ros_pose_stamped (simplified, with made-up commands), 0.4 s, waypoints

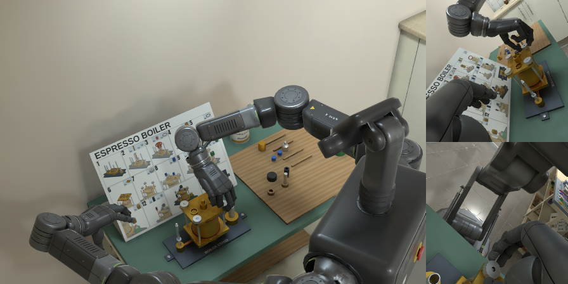R 445 -85 158, -4 1 -100, -98 21 4, 21, tips 15 30 124, 23 65 125, 7 65 125, -10 40 66, -21 39 60. L 596 195 208, -4 -28 -96, 10 95 -28, 96, tips 15 12 123, 21 -106 124, 4 -106 125, -13 -107 122, -28 -104 102. Base. Camera -147 727 1281, 45 -60 -66, -83 -56 -6
right_pose: {position: {x: 0.4446, y: -0.0846, z: 0.1581}, orientation: {x: 0.628, y: -0.778, z: -0.015, w: 0.013}}
right_gripper: {position: 0.0206}
right_thumb: {thumb_x: 0.0150, thumb_y: 0.0296, thumb_z: 0.1244}
right_index: {index_x: 0.0235, index_y: 0.0654, index_z: 0.1250}
right_middle: {middle_x: 0.0066, middle_y: 0.0650, middle_z: 0.1251}
right_ring: {ring_x: -0.0098, ring_y: 0.0402, ring_z: 0.0660}
right_little: {little_x: -0.0215, little_y: 0.0388, little_z: 0.0599}
left_pose: {position: {x: 0.5965, y: 0.1949, z: 0.2083}, orientation: {x: -0.051, y: -0.988, z: 0.142, w: 0.012}}
left_gripper: {position: 0.0960}
left_thumb: {thumb_x: 0.0150, thumb_y: 0.0120, thumb_z: 0.1231}
left_index: {index_x: 0.0211, index_y: -0.1057, index_z: 0.1242}
left_middle: {middle_x: 0.0040, middle_y: -0.1062, middle_z: 0.1253}
left_ring: {ring_x: -0.0125, ring_y: -0.1069, ring_z: 0.1215}
left_little: {little_x: -0.0281, little_y: -0.1044, little_z: 0.1022}
base: {forward: 0.0000, left: 0.0000, turn_left: 0.000}

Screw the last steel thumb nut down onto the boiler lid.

right_pose: {position: {x: 0.4445, y: -0.0854, z: 0.1573}, orientation: {x: 0.508, y: -0.861, z: -0.017, w: 0.008}}
right_gripper: {position: 0.0132}
right_thumb: {thumb_x: 0.0158, thumb_y: 0.0374, thumb_z: 0.1226}
right_index: {index_x: 0.0236, index_y: 0.0625, index_z: 0.1252}
right_middle: {middle_x: 0.0064, middle_y: 0.0614, middle_z: 0.1243}
right_ring: {ring_x: -0.0101, ring_y: 0.0406, ring_z: 0.0658}
right_little: {little_x: -0.0211, little_y: 0.0393, little_z: 0.0596}
left_pose: {position: {x: 0.5965, y: 0.1948, z: 0.2083}, orientation: {x: -0.051, y: -0.988, z: 0.143, w: 0.012}}
base: {forward: 0.0000, left: 0.0001, turn_left: 0.000}
